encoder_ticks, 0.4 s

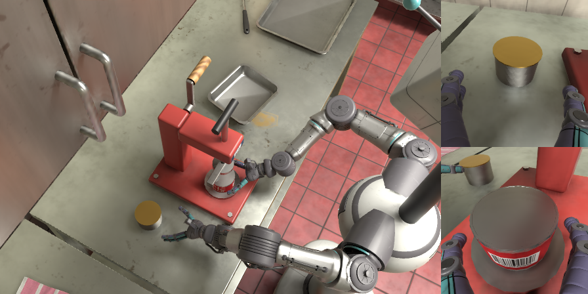R joints 83 16 70 92 4 38 4, 444 66 70, 72 56 -41, 61 -79 0, 83, tips 0 -50 95, 8 48 96, -8 59 92. L joints 116 24 8 97 -1 48 72, 492 278 72, 91 16 -39, 17 -98 0, 83, tips 0 50 96, 8 -49 97, -8 -49 97. Torso joints 299. Camera 127 614 1403, 26 -41 -88, -83 -56 2
2991,2228,2849,3090,2097,2476,2093,83,0,-50,95,8,48,96,-8,59,92,3365,2318,2135,3150,2037,2594,2862,83,0,50,96,8,-49,97,-8,-49,97,299

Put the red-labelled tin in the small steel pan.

2987,2176,2848,2998,2115,2438,2090,83,0,-45,97,8,37,99,-8,68,84,3364,2318,2135,3150,2037,2594,2862,83,0,50,96,8,-49,97,-8,-49,97,299
